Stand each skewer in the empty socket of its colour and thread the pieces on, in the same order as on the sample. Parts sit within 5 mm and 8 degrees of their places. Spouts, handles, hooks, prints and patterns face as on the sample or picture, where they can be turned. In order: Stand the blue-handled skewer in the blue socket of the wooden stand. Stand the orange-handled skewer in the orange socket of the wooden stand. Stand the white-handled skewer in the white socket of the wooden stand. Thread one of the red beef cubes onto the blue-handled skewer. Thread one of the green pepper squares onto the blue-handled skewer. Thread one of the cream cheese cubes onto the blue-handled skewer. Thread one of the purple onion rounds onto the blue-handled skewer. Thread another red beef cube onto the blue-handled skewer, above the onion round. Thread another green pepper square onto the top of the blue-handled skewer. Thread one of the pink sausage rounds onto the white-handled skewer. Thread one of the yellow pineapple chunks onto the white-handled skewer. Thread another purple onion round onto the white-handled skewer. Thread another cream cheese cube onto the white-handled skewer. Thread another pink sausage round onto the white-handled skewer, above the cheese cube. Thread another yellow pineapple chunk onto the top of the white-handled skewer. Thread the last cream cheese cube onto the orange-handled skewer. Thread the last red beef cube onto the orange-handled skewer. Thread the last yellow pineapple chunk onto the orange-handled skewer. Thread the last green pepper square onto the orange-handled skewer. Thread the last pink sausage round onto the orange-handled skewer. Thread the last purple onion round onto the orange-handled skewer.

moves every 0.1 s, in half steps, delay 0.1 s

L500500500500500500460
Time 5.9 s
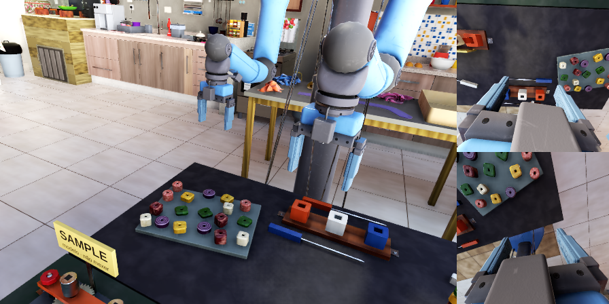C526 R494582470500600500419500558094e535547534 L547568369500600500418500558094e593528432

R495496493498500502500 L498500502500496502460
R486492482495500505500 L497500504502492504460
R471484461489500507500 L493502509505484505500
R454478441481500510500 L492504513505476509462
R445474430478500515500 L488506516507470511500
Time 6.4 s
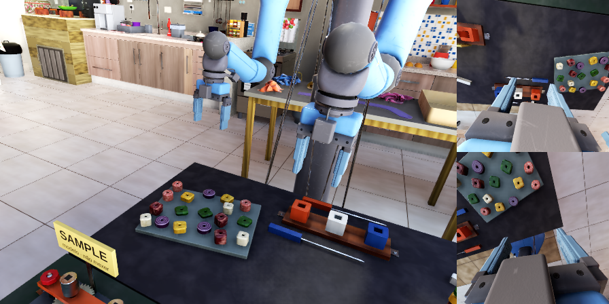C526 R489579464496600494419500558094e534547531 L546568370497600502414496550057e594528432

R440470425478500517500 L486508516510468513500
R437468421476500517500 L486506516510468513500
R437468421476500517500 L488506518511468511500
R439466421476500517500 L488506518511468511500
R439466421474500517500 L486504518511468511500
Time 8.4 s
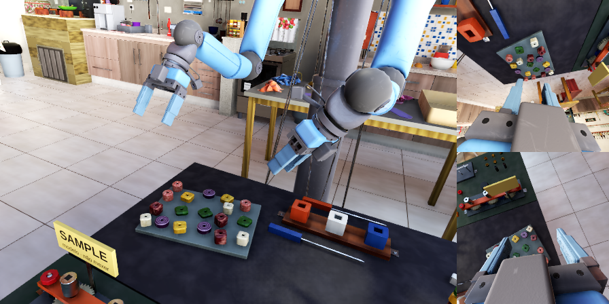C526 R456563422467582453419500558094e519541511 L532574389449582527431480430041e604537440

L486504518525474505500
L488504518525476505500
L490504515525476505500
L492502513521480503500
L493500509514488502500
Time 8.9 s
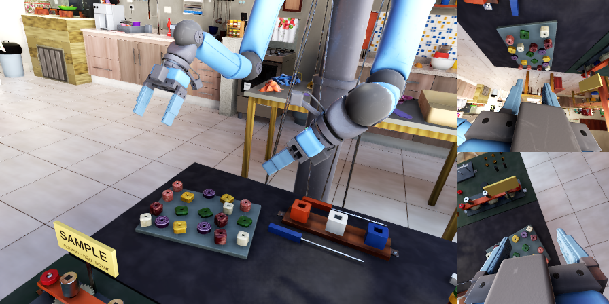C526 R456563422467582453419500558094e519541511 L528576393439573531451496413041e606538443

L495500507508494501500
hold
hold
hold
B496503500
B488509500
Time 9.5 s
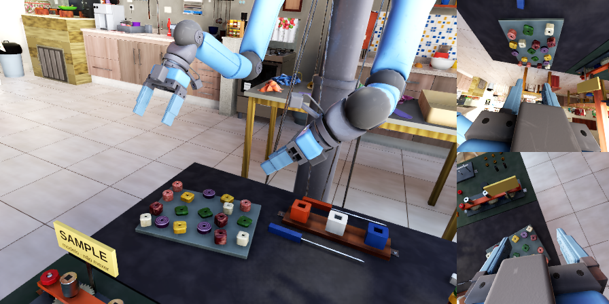C526 R456563422467582453419500558094e519541511 L528576395437571532454500411041e607539444

B477517500
B469522500
B466524500
R511490505 B470522501
B478516501
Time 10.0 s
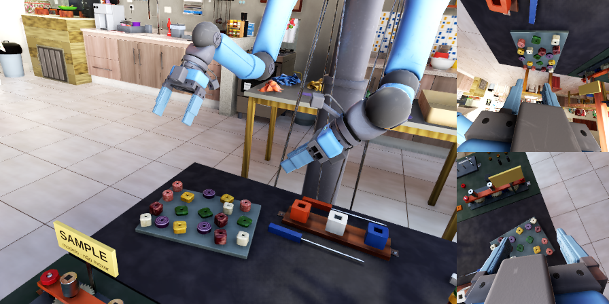C526 R470563427467582453419500558094e534541516 L542576399437571532454500411041e621539448

B490507500
hold
hold
hold
hold
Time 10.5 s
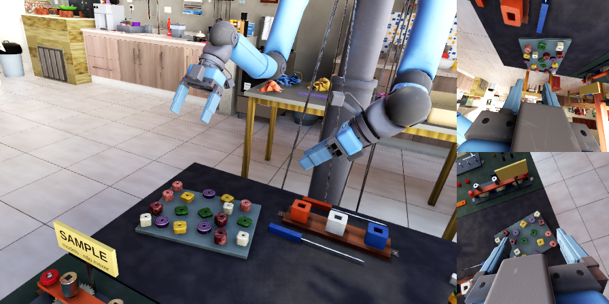C526 R477563429467582453419500558094e541541518 L549576402437571532454500411041e628539451

hold
hold
hold
hold
hold
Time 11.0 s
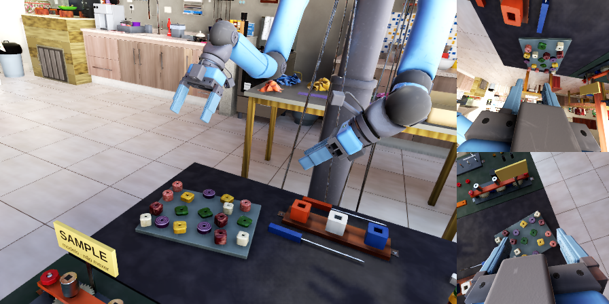C526 R478562430467582453419500558094e541541518 L550575402437571532454500411041e628539451

hold
R502504502e500506500 L502506502e500506500
R504516501e500520500 L504516501e500520500
R504532501e500534500 L504532501e500534500
R500546500e500542502 L500546500e500540500
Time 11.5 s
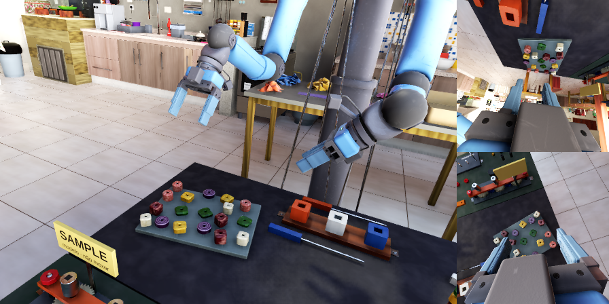C526 R477565429467582453419500558094e540543518 L549578402437571532454500411041e628540451

R498554498e502542502 L498554498e500542500
R498548498e500542502 L498546498e500540500
R500542500e500540500 L500540500e500540500
R502536502e500540500 L500536502e500540500
R502536502e500540500 L502538502e500540500
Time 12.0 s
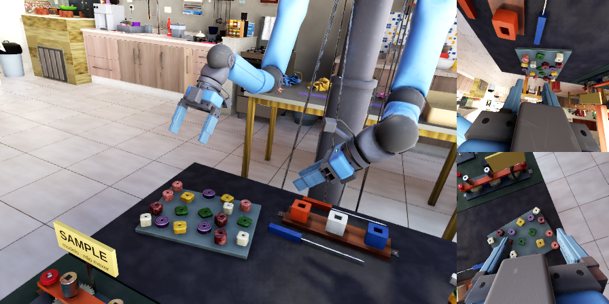C526 R477578429467582453419500558094e541554519 L549591401437571532454500411041e628552451

R500538502e500540500 L502538502e500540500
R500538500e500540500 L500538500e500540500
R500532500e498540498 L498534500e500540500
R500520500e498534496 L500522500e500534500
hold
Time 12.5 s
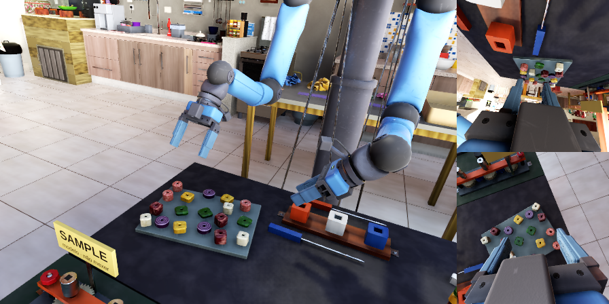C526 R477588429467582453419500558094e541565519 L549601402437571532454500411041e628563451

hold
hold
hold
hold
L498514500
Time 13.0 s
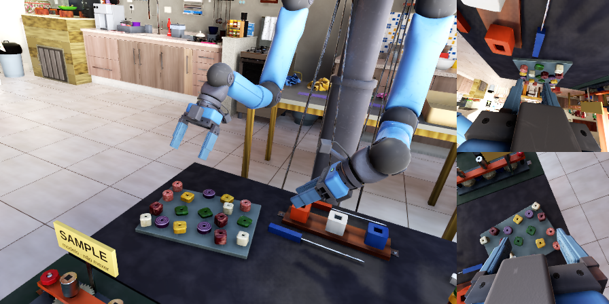C526 R477589429467582453419500558094e541567518 L549602402437571532454500411041e628565451

L498530500
R500500500 L500550500
L500562500
L500554500
L500538500
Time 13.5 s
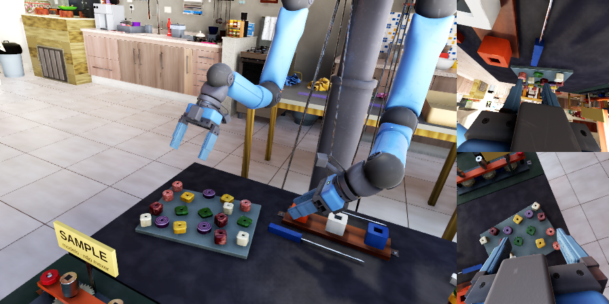C526 R477589429467582453419500558094e541567518 L549612402437571532454500411041e628565450

L500520500
hold
hold
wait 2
L502498500
hold
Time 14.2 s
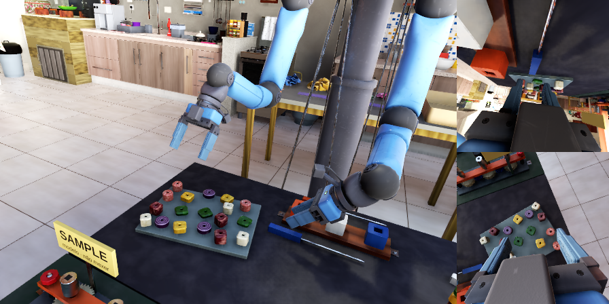C526 R477589429467582453419500558094e541567518 L549617402437571532454500411041e627564450

L502500502
hold
hold
hold
L500516500
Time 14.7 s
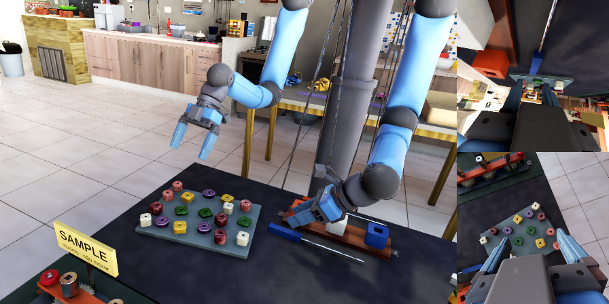C526 R477589429467582453419500558094e541567518 L549617402437571532454500411041e628565450

L500534500
L500546500
L500550500
L500542500
L502530502500498500500
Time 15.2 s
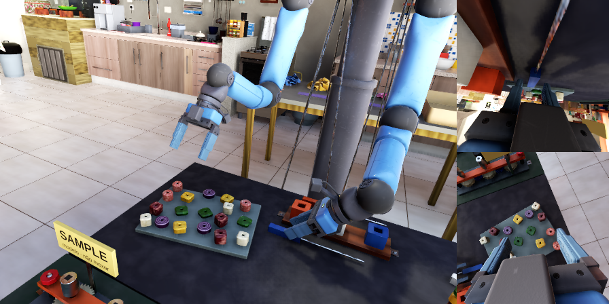C526 R477589429467582453419500558094e541567518 L549628402437571532454500411041e626563448

L502516500
hold
L500498500
L500498500500500500460
hold
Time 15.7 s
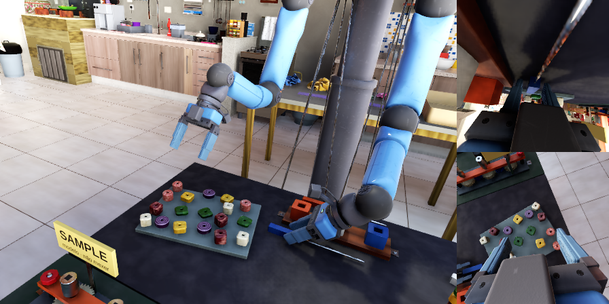C526 R477589429467582453419500558094e541567518 L549631402437571532455500411041e626563447

L500500500
hold
hold
hold
hold
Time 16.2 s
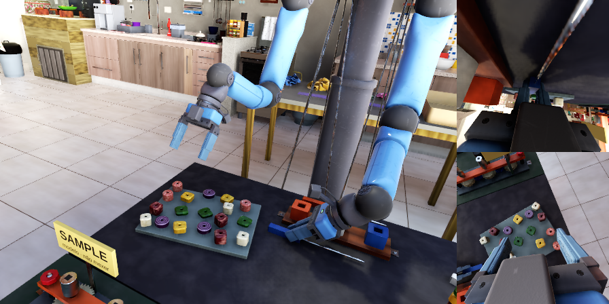C526 R477589429467582453419500558094e541567518 L549631402437571532455500411017e626563447

hold
L500480500
L500460500498502500500
L508446501492504499500
L518440502484508500500
L526452501476512501500
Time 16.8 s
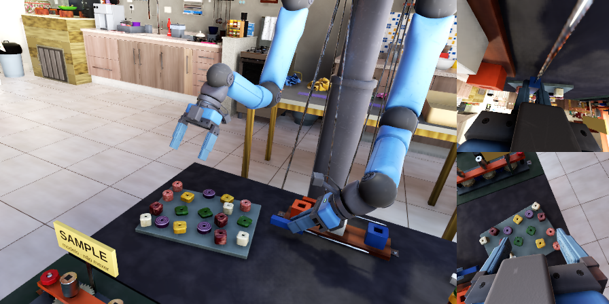C526 R477589429467582453419500558094e541567518 L550622402438572530453496412017e628565450

L530472500470514502500
L532482498468516500500
L534484498466516498500
L534484498466516498500
L534482498467516496500
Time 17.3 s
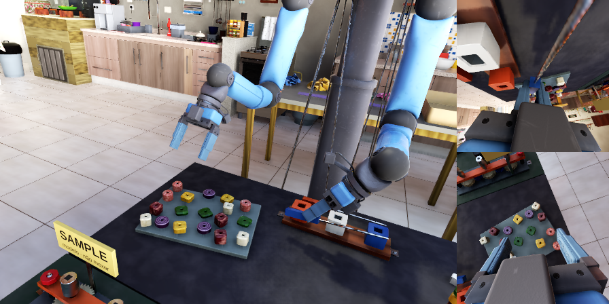C526 R477589429467582453419500558094e541567518 L559614401441579516441471424017e634569460

L534482498467518496500
L532482498467518496500
L532482500467518494500
L534482500469518492500
L534482498469518492500
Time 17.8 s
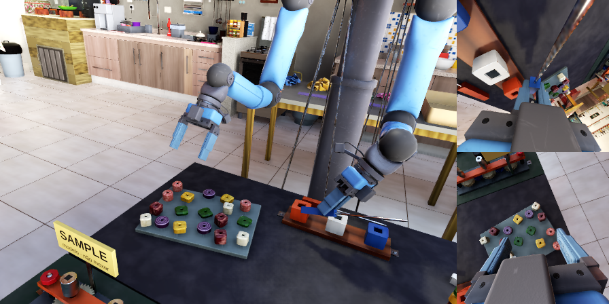C526 R477589429467582453419500558094e541567518 L568609401445584499429453448017e639572469

L534482498469516492500
L534482498469516492500
L534480498468518490500
L534480498468518490500
L532480498470518488500
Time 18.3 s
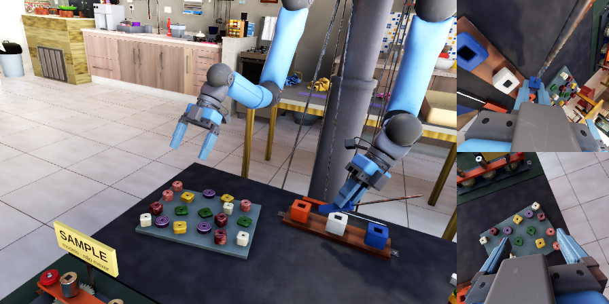C526 R477589429467582453419500558094e541567518 L578604400451585482418448476017e644573477

L532480498470518488500
L534480498470518488500
L534484500470518486500
L534486498470518484500
L534490498470516484500
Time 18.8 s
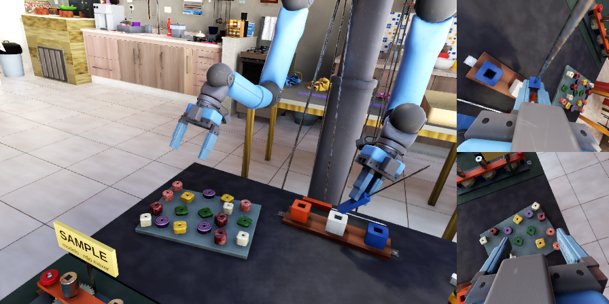C526 R477589429467582453419500558094e541567518 L587599399457583466411456505017e649574485

L534494498472516483500
L534500498472516483500
L534504498472516483500
L534508500471516481500
L534510500473516479500
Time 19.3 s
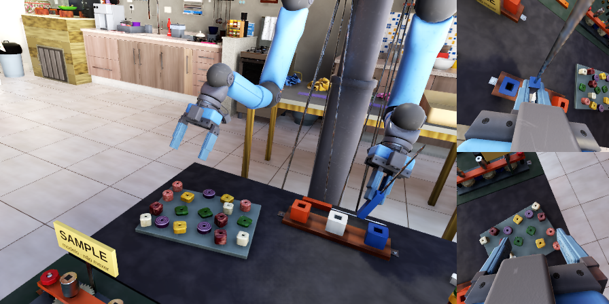C526 R477589429467582453419500558094e541567518 L596599398463578450408475529017e654573495

L534512500473514479500
L532512500475514481500
L524508499482510486500
L516504498487506490500
L508502501
